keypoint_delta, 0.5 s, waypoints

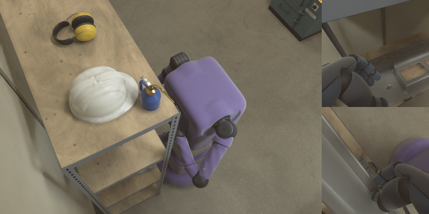R -124 2098 1033, -66 46 -59, 41 88 23, 0, tips 15 43 101, 26 53 109, 7 53 109. L 86 1721 682, -4 87 49, 87 -21 45, 36, tips 17 -14 106, 26 -66 107, 7 -66 107. Camera 2762, 5 89 46, 100 -5 0

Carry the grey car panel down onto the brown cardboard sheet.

R495508498502500500502500500t506522486i500471482m500481490 L502500500496501498504499502t500501500i500500500
